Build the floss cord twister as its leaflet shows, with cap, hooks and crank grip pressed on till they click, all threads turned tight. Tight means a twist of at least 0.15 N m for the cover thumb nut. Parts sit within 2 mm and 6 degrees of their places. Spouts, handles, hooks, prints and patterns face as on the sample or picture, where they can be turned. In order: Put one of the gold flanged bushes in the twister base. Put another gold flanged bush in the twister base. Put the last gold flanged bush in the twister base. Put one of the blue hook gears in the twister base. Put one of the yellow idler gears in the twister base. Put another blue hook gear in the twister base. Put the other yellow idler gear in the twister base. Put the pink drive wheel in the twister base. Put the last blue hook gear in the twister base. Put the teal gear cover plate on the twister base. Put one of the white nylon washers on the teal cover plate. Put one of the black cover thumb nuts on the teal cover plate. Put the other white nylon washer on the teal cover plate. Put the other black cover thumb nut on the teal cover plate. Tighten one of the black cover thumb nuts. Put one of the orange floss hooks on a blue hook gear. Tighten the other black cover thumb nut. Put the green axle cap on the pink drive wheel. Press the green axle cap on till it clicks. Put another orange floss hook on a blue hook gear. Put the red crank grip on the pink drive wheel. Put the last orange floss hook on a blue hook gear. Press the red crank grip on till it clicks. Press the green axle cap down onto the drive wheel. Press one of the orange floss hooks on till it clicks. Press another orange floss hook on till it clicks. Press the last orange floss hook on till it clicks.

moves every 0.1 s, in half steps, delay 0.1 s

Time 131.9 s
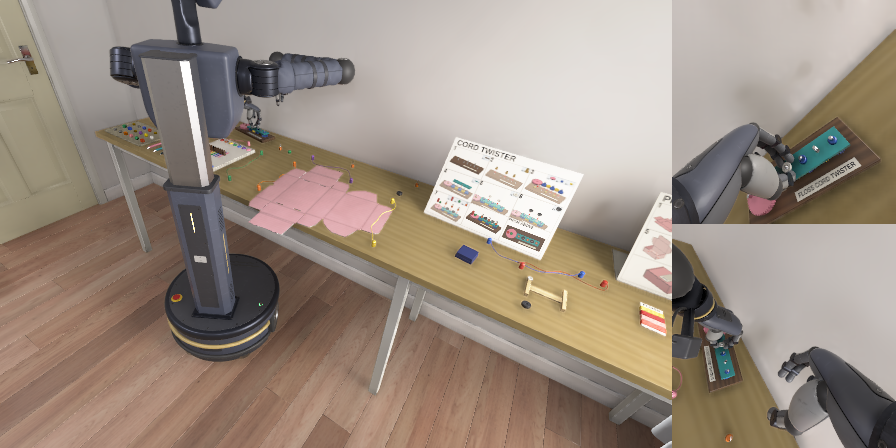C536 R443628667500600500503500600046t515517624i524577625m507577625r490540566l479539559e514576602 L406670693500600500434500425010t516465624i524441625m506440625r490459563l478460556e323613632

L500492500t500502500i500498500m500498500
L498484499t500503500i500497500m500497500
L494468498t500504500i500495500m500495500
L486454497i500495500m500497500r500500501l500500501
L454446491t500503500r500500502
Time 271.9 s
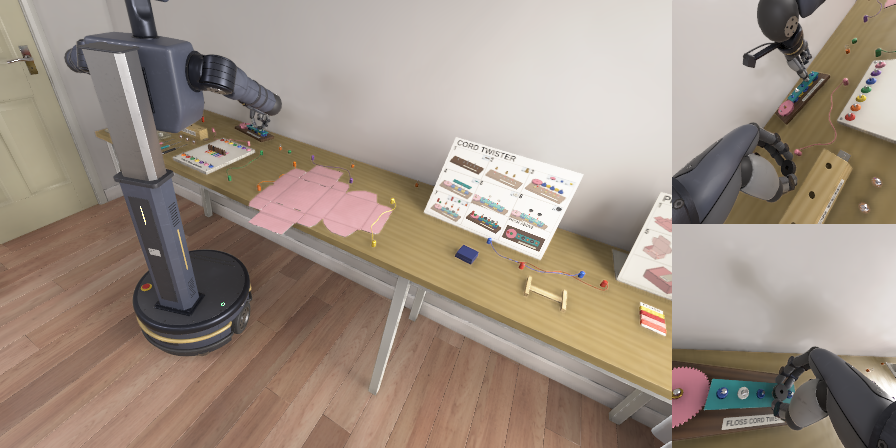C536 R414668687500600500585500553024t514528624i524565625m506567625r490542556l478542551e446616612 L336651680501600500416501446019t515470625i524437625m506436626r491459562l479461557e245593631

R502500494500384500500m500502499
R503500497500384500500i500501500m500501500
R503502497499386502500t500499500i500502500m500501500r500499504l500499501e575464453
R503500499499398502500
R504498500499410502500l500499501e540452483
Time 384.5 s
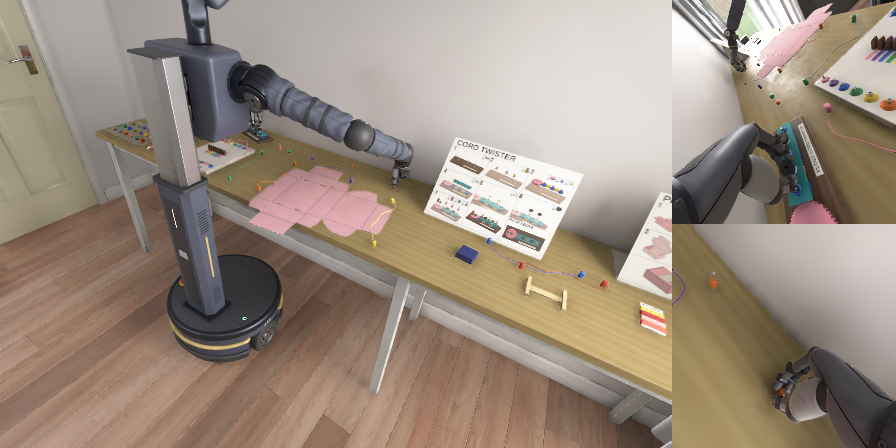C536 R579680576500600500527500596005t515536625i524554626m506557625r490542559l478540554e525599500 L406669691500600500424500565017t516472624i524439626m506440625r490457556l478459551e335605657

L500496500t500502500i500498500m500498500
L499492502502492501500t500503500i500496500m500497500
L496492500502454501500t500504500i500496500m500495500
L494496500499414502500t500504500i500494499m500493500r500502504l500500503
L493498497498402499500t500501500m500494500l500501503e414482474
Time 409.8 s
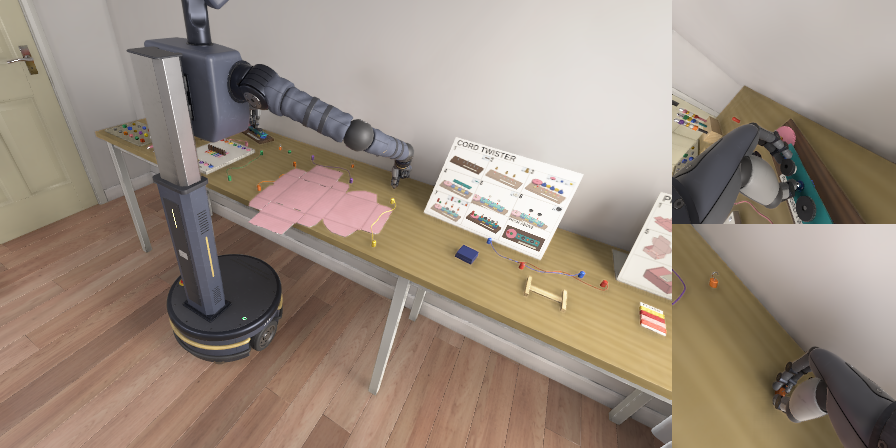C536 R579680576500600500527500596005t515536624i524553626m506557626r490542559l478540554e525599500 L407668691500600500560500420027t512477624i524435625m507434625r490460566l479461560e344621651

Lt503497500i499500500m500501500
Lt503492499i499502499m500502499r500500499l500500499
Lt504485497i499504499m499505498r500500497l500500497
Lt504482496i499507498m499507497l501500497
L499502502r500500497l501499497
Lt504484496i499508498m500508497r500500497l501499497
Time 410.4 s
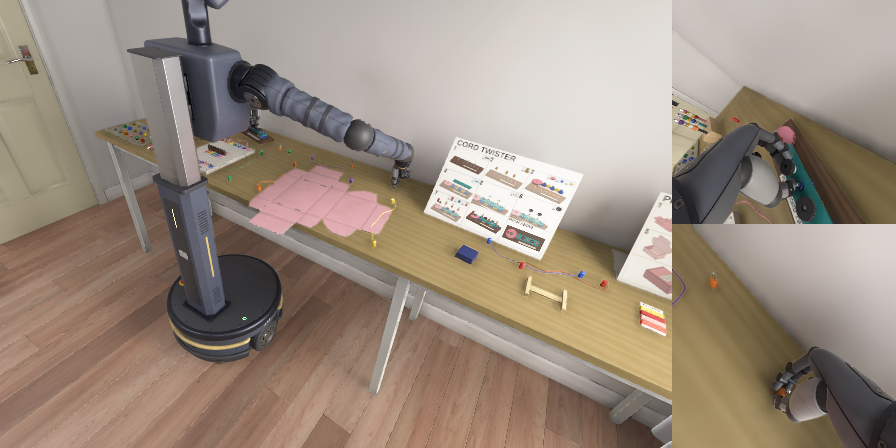C536 R579680576500600500527500596005t515536624i524553626m506557626r490542559l478540554e525599500 L407668691500600500560500420018t513470623i523437625m506437624r490460563l479461557e344621651

Lt502489497
L499502502500504500500t502487496r500500497l500500498
L500506500500542500500r500499497l500500498
L501510496500586500500t502486496i499506498m500506498l500500498
L498510495500610500500m500507498r500499498l500499498
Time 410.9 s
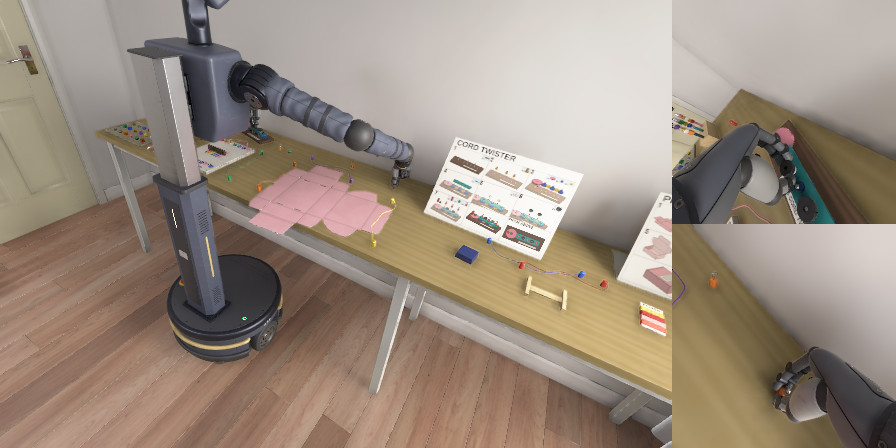C536 R580680576500600500527500596005t515536624i524553626m506557626r490542559l478540554e525599500 L407669691500600500542500409016t514469623i524438625m506437624r490460559l479460553e336619650

L495508496498614499500e397450496
L494508498498616499500i499507498r500499498l500499499e407444493
L494508498498614499500e424442493
L494508498500600500500e449446498
L494508498498586499500t499487496m500506498r499499499l500499499e473454505
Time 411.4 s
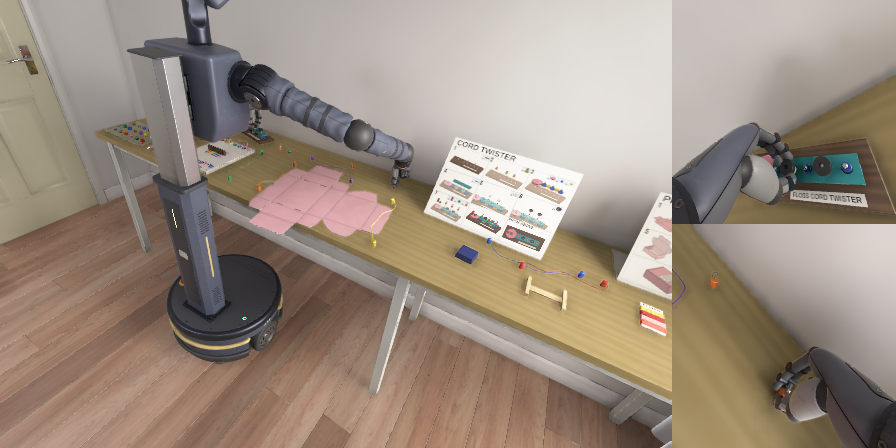C536 R579680576500600500527500596005t515536624i524553626m506557626r490542559l478540554e525599500 L407669691500600500445500416016t515469623i524438625m506438624r490459557l478459551e316605650

L494510498497576501500
L494510500498572499500
L495508502500570500500
L495508502500568500500
L494510504499570502500
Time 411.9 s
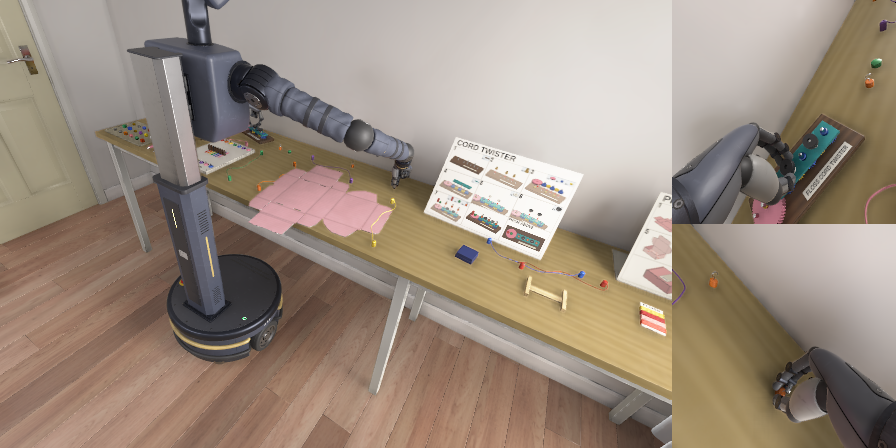C536 R579680576500600500527500596005t515536624i524553626m506557626r490542559l478540554e525599500 L407669691500600500405500469016t514468623i524438625m506437624r490458556l478458551e315599652

L494508504499576502500
L496508505499580502500e548536509
L496508505497590501500e570542513
L499508502497604501500e595528520
L502508501498584499500e584510521
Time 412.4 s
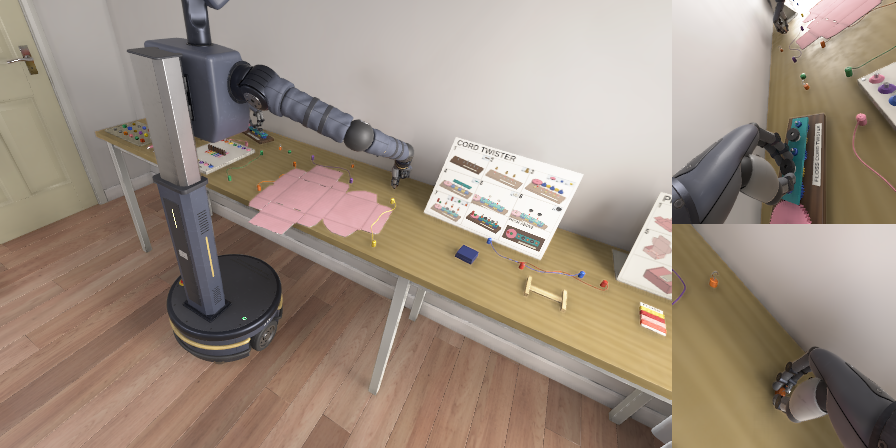C536 R579680576500600500527500596005t515536624i524553626m506557626r490542559l478540554e525599500 L407669691500600500409500542016t514468623i524437625m506437624r490458556l478458551e331606656

L502506501498542499500
L500506500
hold
Lt499488496r500499500
L500504500t499494498i499503499m500503499
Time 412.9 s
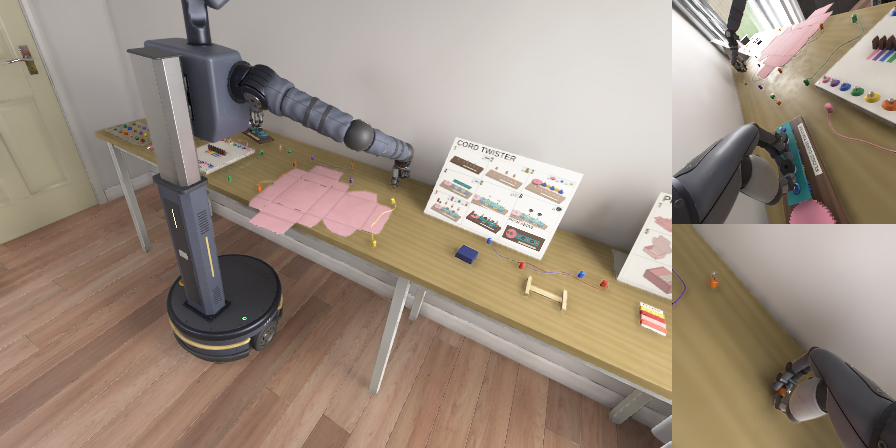C536 R579680576500600500527500596005t515536624i524553626m506557626r490542559l478540554e525599500 L407669691500600500424500565016t514469623i524438625m506438624r490457556l478458551e336606657

L502502501t500501500i500499500m500499500r500501500
L502498501t500501500i500498500m500498500r500501500
L502494501t500502500i500497500m500497500
L500492500502472501500t500503500i500497500m500496500
L496494500502426501500m500497500
L493498497500404500500
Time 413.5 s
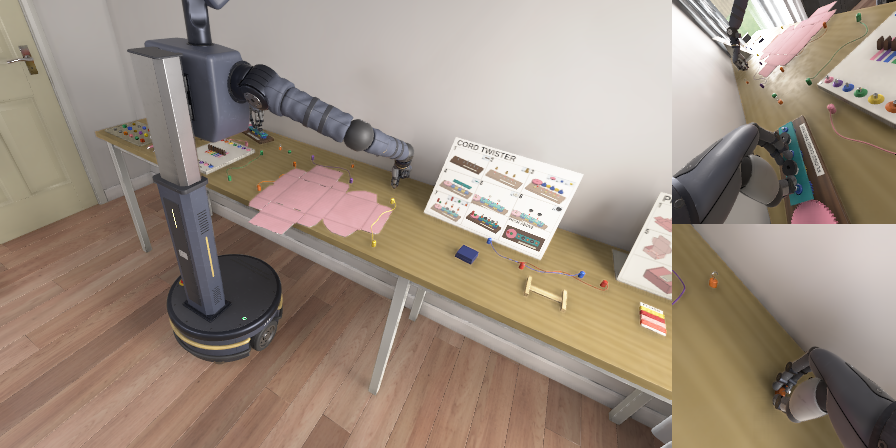C536 R580680576500600500527500596005t515536624i524553626m506557626r490542559l478540554e525599500 L407668692499600501416499554024t514473623i524434625m506434624r490458556l478458551e329605655

L495498496498406499500i500498500m500498500r500501502l500502504e422482475
L499500497500412500500t500501501m500498501l500501503
L501500498501420498500i500498501m500498501r500501506
L502500494501426498500t501501501l501500502
L502500494498428499500t501501500i500499500r500501504
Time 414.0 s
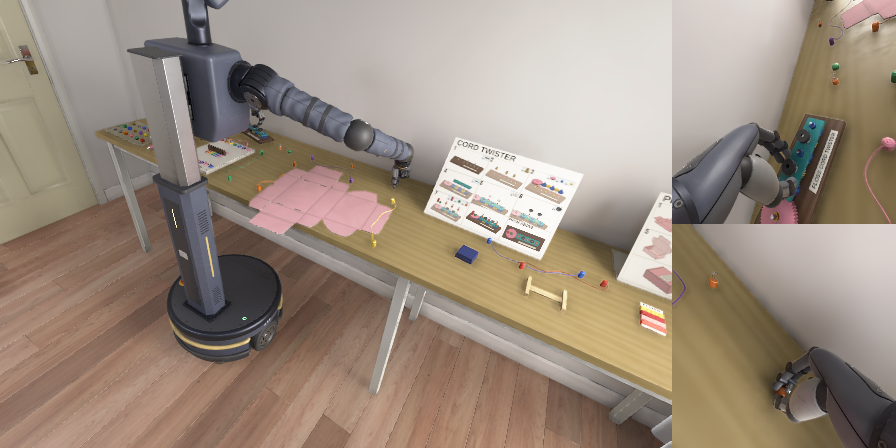C536 R579680576500600500527500596005t515536624i524553626m506557626r490542559l478540554e525599500 L406668691499600500403499476028t514475624i524431625m506431625r490460560l478459554e314601650

L501500496498426499500m500499500r500501503l501502503
L503500499500424500500t500501500r500500502l501502503
L502500501502424501500r500500502l500501504
L502500501502412501500r500500502l500500502
L504500501501396498500r500500502l500500502
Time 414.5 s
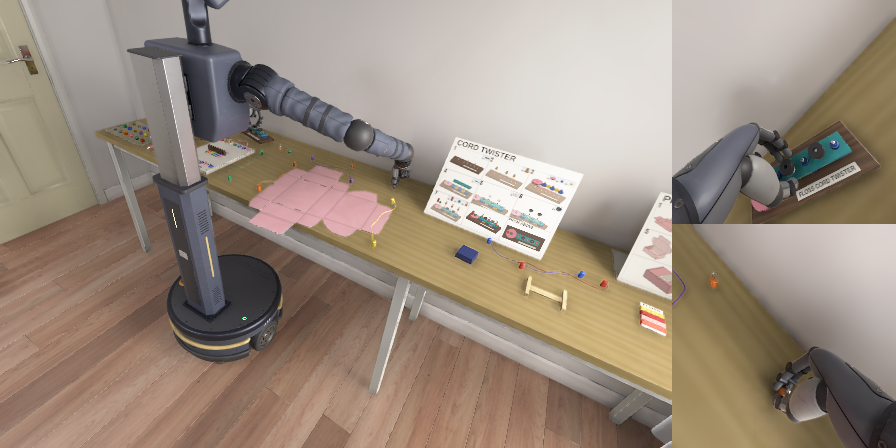C536 R579680576500600500527500596005t515536624i524553626m506557626r490542559l478540554e525599500 L407668690499600499440499420030t515476624i524431625m506430625r490460564l479461558e316607649

L506500502501388498500
L504500501500386500500
L501504503499384502500
L500506504499386502500
L501506503499418504500e584526499
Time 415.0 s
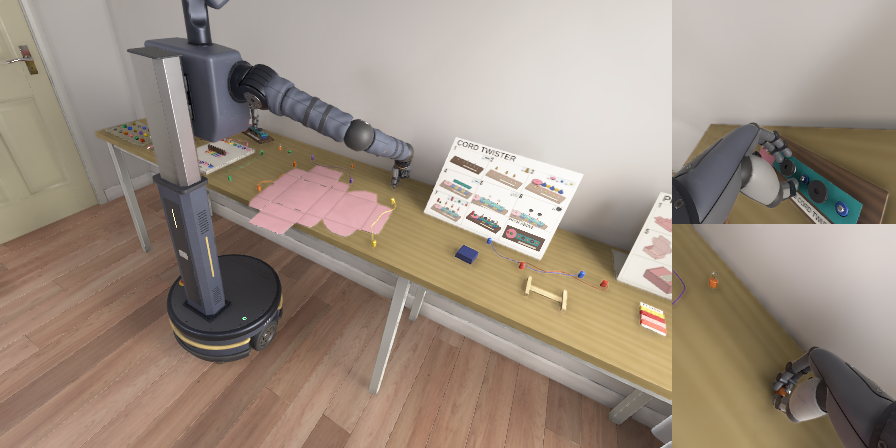C536 R579680576500600500527500596005t515536624i524553626m506557626r490542559l478540554e525599500 L408668691502600500537499407030t515476624i524431625m506430625r490460566l479461560e340622649

L500504500499464504500
Lt503500500
Lt504500500
Li500501500m500501500
Lt503500500i500504500m500504500
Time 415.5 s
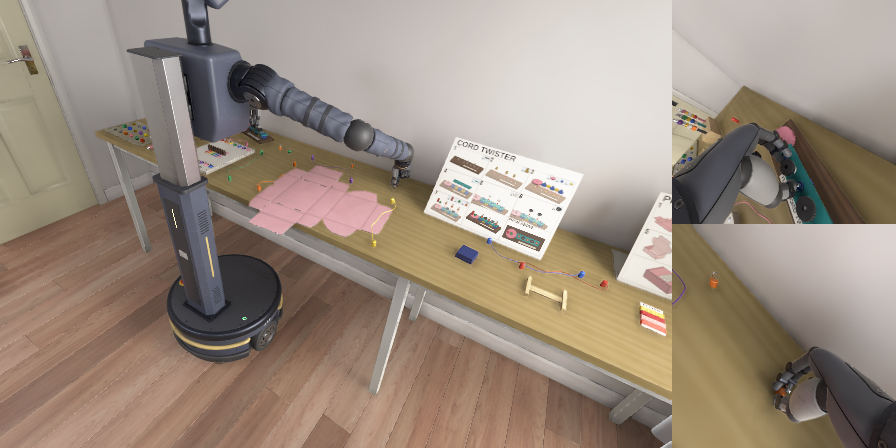C536 R579680576500600500527500596005t515536624i524553626m506557626r490542559l478540554e525599500 L407668691501600500560500420031t513477624i524431625m506430625r490460566l479461560e344622650

hold
Li500504500m500504500
Li500504500m500505500
Lt503498500i499500500m500501500
Rt502507498m500496498 Lt503493499i499502499m500502499r500499499l500499499
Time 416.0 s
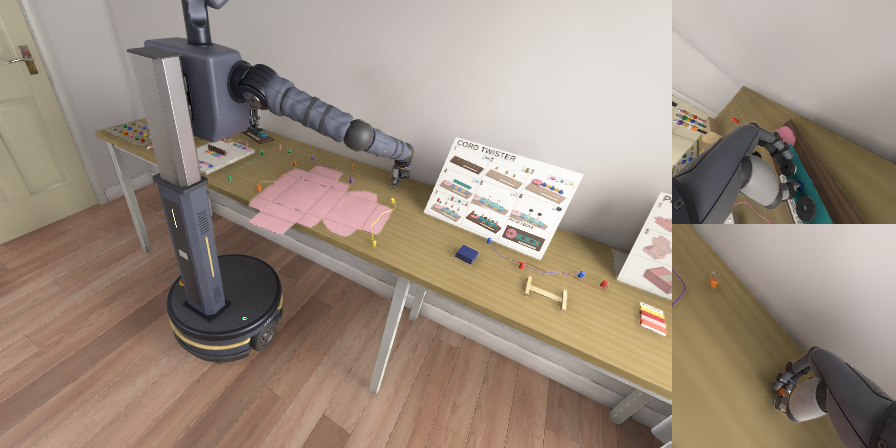C536 R579680576500600500527500596005t515536624i524553626m506557626r490542559l478540554e525599500 L407668691500600500559500420027t512477624i524436625m506435626r490460566l479461560e344622650

Lt503487498i499504499m500504498r500500497l501500497
Lt504483496i499507498m500507497
Lr500500497l501499497
Lt503488497i499507498m500507498r500500497l501499497
Lt501493499i500504499m500505499
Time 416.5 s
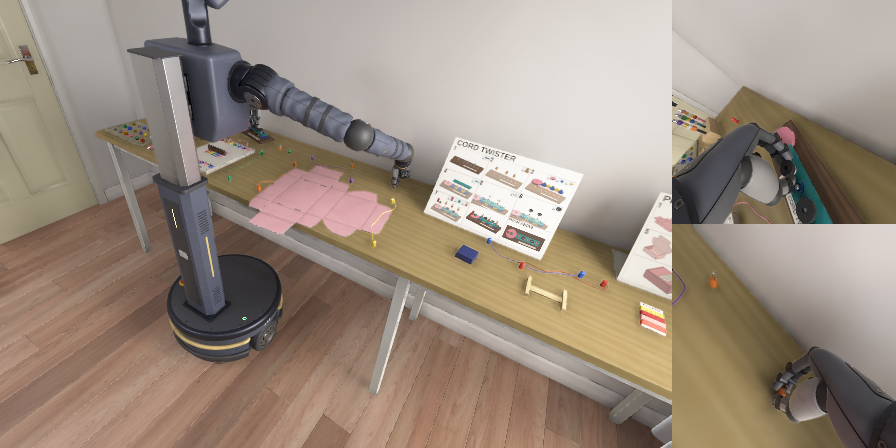C536 R579680576500600500527500596005t516536624i524553626m506557625r490542559l478540554e525599500 L408669691500600500559500420017t514470623i523438624m506437624r490460563l479460556e344622650

Lt501491498i499505499m500506498r500500497l500500498
L500504500500532500500t501489498i499506499r500499497l500500498
L501510496500578500500t501487496m499507497l500500498
L498510495500606500500i499506498r500499497l500499498e400464499
L496510494498614499500e396450498
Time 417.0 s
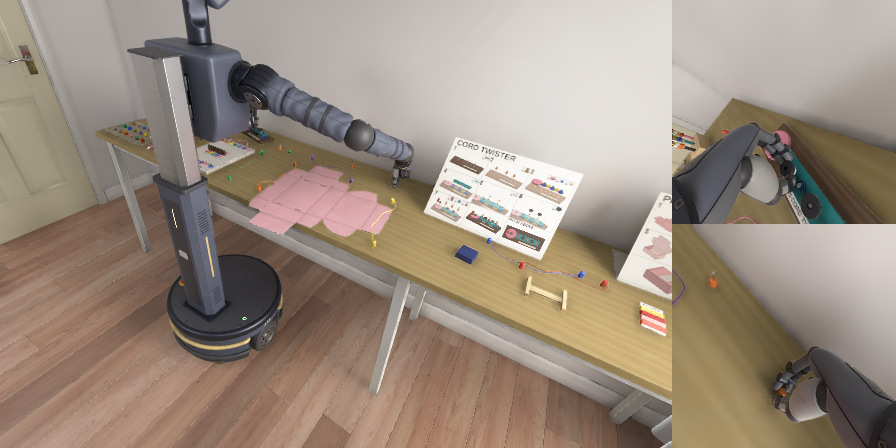C536 R580680576500600500527500596005t516536625i524553626m506557625r490542559l478540554e525599501 L408669691500600500528500404017t513469623i523438625m506437624r490459558l479460553e332618650

L495508496497616501500r500499498l500499499e404446494
L494508498497616501500e419446493
L494508498498604499500e441446497
L494508500498588499500t501489497i499507498r499499499l500499499e463450503
L494508500498580499500
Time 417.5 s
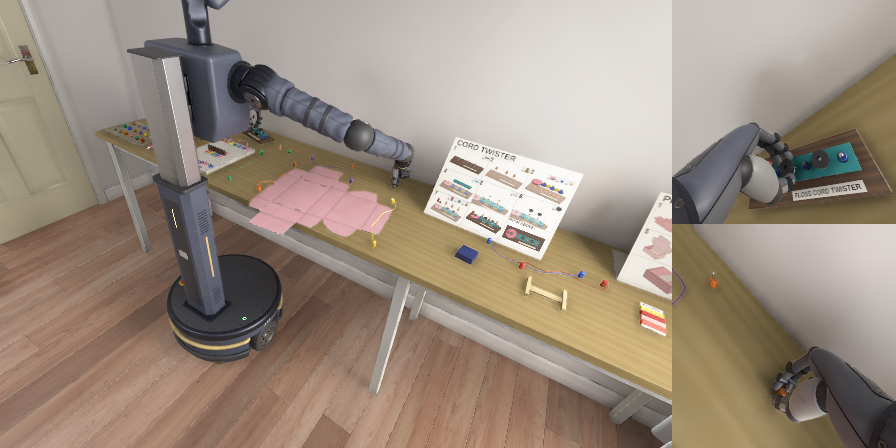C536 R579680576500600500527500596005t516536625i524553626m506557625r490542559l478540554e525599500 L407669691499600500435499424016t514469623i523437625m505437624r490458556l478459551e315604649

L493508502500574500500
L493508502500570500500
L494508504500568500500
L494508504497570501500
Rt500507498m500497499 L494508504499574502500
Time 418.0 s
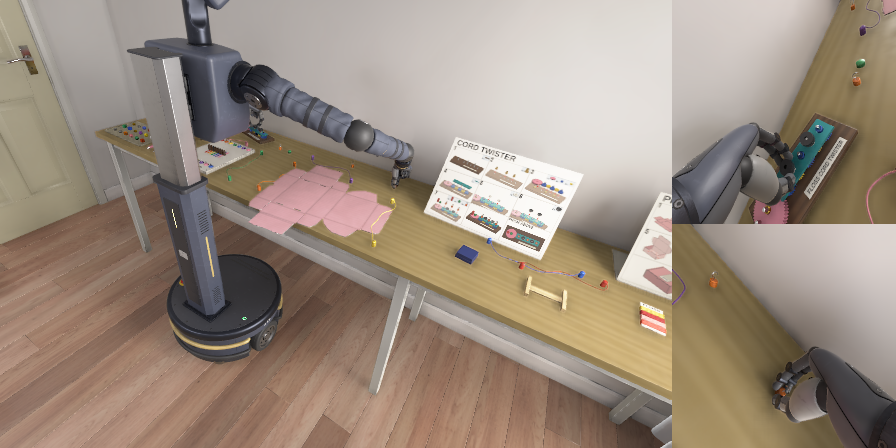C536 R579680576500600500527500596005t516536624i524553626m506557625r490542559l478540554e525599500 L407669691500600500402500480016t514469623i524437625m505437624r490458556l478458551e317601652

L496508505500580500500t499489497r500499500
L496508505498590499500
L499508504499602502500
L501506503500586500500
L501506503498546499500
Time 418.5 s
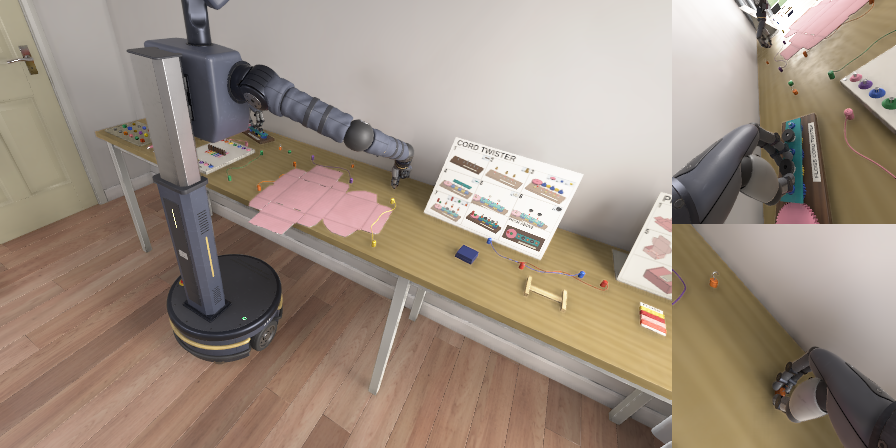C536 R579680576500600500527500596005t515536624i524553626m506557626r490542559l478540554e525599500 L407669691500600501417499556016t513469623i524438625m505437624r490457556l478458551e334605657

hold
hold
hold
L501504503t500494498i499504499m500503499
L504500501t501500500i500500501m500501500
L504496501t500501500i500498500m500498500
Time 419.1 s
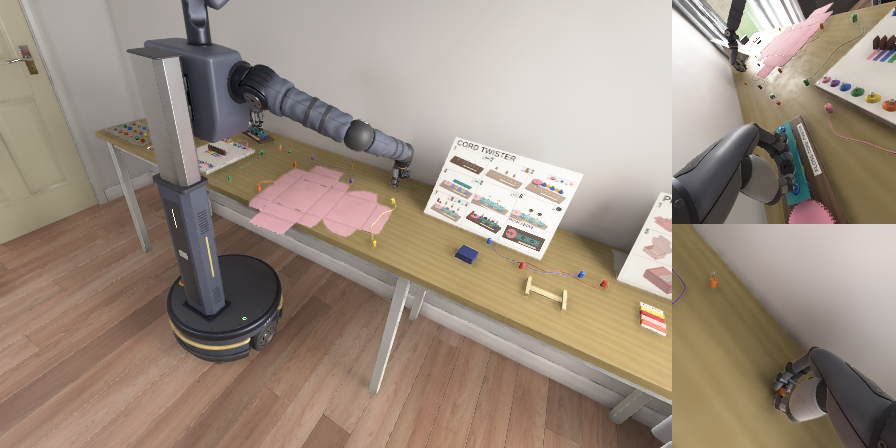C536 R579680576500600500527500596005t515536624i524553626m506557626r490542559l478540554e525599500 L407669691500600500424500565017t513469623i524438625m506437624r490457556l478458551e336605657

L502492501500492500500t500502500i500497500m500497500
L500492500500454500500t499503500i500497499m500496500
L496496500500414500500
L494498498500404500500e414484474
L497498497500412500500t501501500i500498500m500498500r500502504l500502503
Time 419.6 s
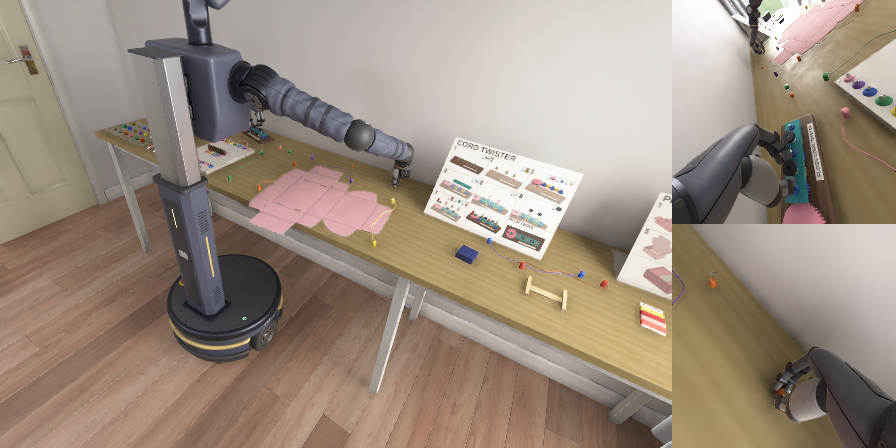C536 R580680576500600500527500596005t515536624i524553626m506557626r490542559l478540554e525599500 L407668691499600500405499530025t513473623i524434624m506433624r490457556l478458551e323603654

L499500497500418500500t501501501i500498501
L501500496501424498500t501502501i500498501r500501503l500501502
L501500496501428498500t501502501i500498501m501499501r500502503l501501505
L501500496500430500500i500499500m501499501r500502504l501501504
L501500498500428500500t501501500l501500503
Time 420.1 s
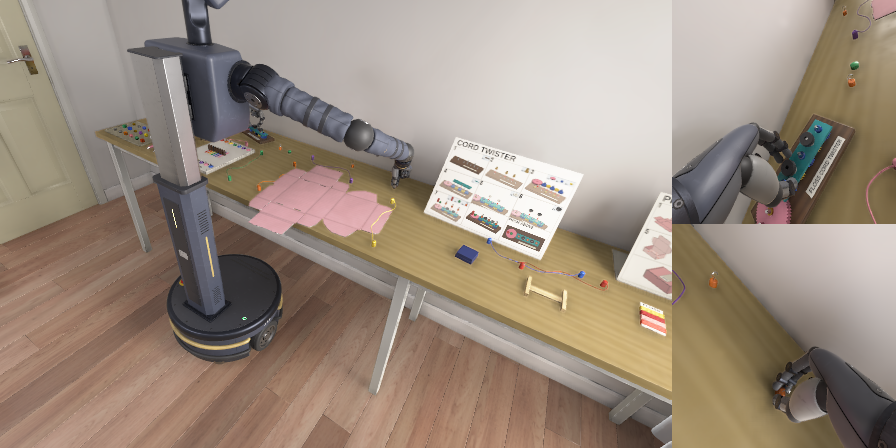C536 R579680576500600500527500596005t515536624i524553626m506557626r490542559l478540554e525599500 L407668691499600500408499460029t514475624i524431626m506431625r490460561l478460555e314600650

L503500499500426500500l500500502
L503500499501422498500r500500502l500500502
L503500499500410500500
L504500501500394500500
L506498502500386500500r500499501
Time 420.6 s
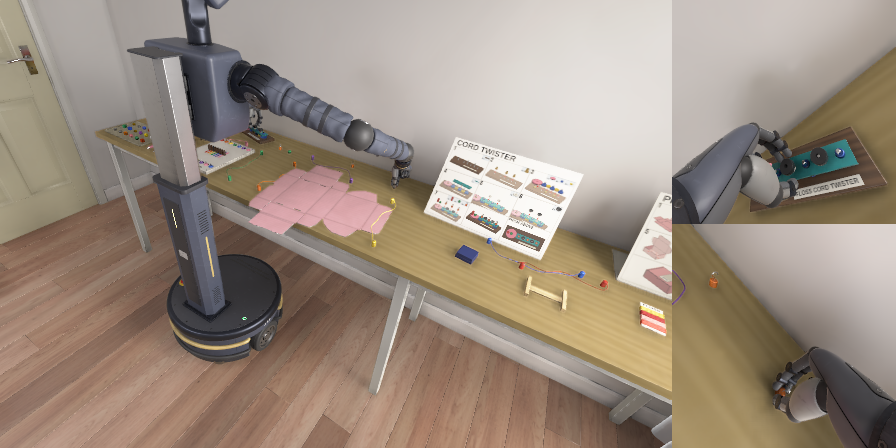C536 R579680576500600500527500596005t515536624i524553626m506557626r490542559l478540554e525599501 L407668690500600499459499409030t515476624i524431625m507431625r490461565l478461559e321610650

L504500501502384501500r500499501
L501504503501386503500r500499501e605548505
L500508504499390502500
L500504504499426502500
Lm500499500
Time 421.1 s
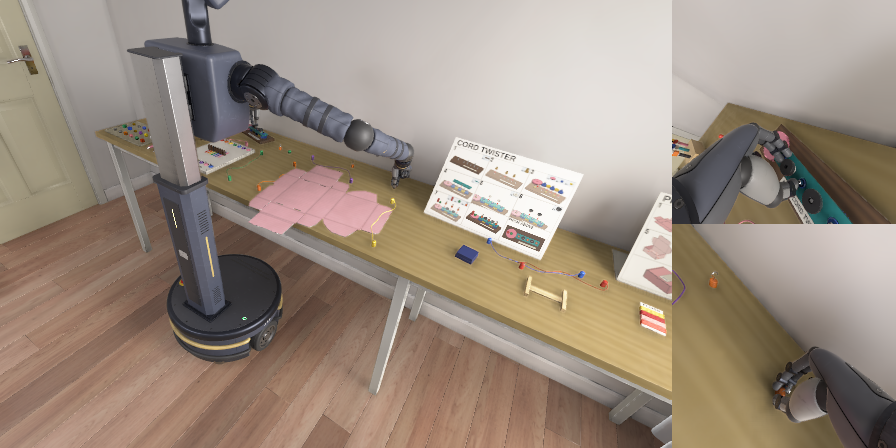C536 R579680576500600500527500596005t515536624i524553626m506557626r490542559l478540554e525599500 L408668691501600500555500417030t513476624i524431625m507431625r490460566l478461559e344621650

Lt503500500
Lt504499500
Lt503500500i500503500m500504500
Li500505500m500505500
L499504502m500505500
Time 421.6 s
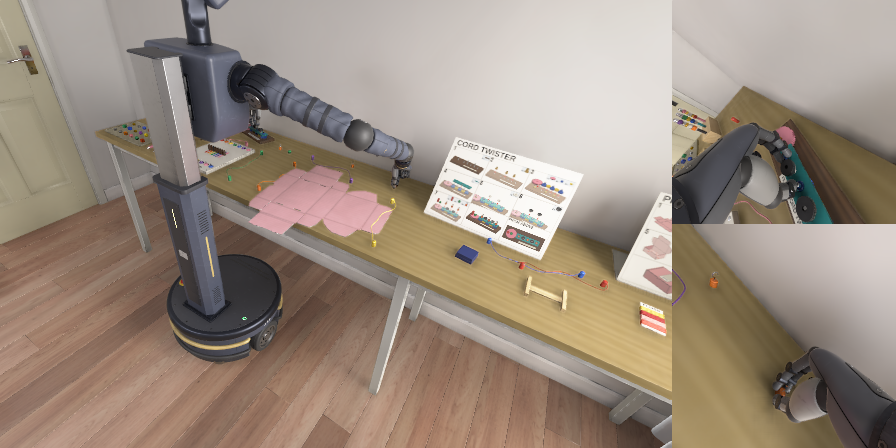C536 R579680576500600500527500596005t515536624i524553626m506557626r490542559l478540554e525599500 L408668691500600500560500420030t512477624i524432625m507432625r490460566l478461559e344621650

Li500505500m500505500
Lt503497500i500501500m500501499
Lt503491499i499502499m500503498r500500498l501500499
Lt504485497i499504498m499505497r500500497l501500497
Lt504482496i499506498m499507497
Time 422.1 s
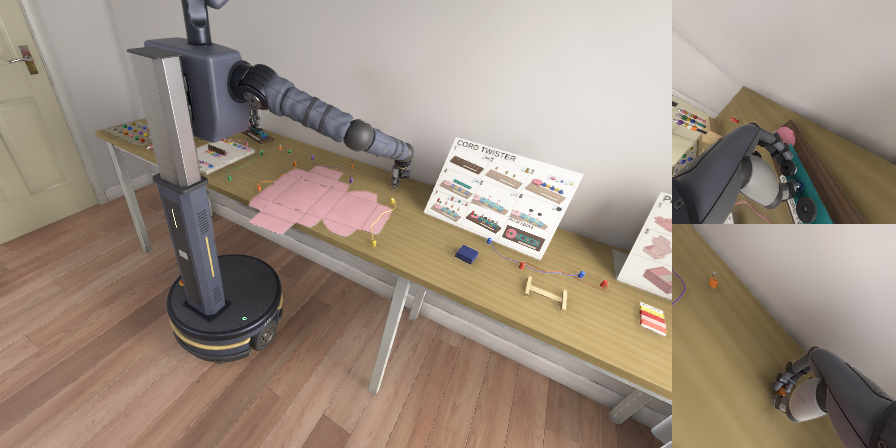C536 R579680576500600500527500596005t515536624i524553626m506557626r490542559l478540554e525599500 L408668691500600500559500420025t512476624i524436625m507435625r490460565l479461559e344621650

Lt504487497r500500497
Lt501491498i499506499m500506499r500500497l501500498
L500500500500504500500t501490498l501499498
L501504498500540500500t501489497i499507498m500507498r500500497l500499498
L501510496500584500500t501487496i499508498m500508497l500500498e422472503
